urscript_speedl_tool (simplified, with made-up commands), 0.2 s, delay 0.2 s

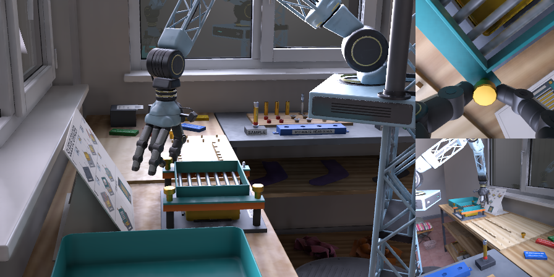R -115 508 1556, 0 100 0, -59 0 -81, 23, tips 0 -24 175, 30 99 174, 0 22 177, -30 100 174. Base. Camera 627, 0 28 96, 100 0 0

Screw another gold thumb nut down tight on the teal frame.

speedl(in_tool([0.000, 0.000, 0.000, 0.00, 0.00, 0.23]), a=5)
rq_move(242)
set_thumb([0.000, 0.000, 0.000])
set_index([0.000, 0.000, 0.000])
set_middle([0.000, 0.000, 0.000])
set_ring([0.000, 0.000, 0.000])
set_base([0.000, 0.000, 0.00])
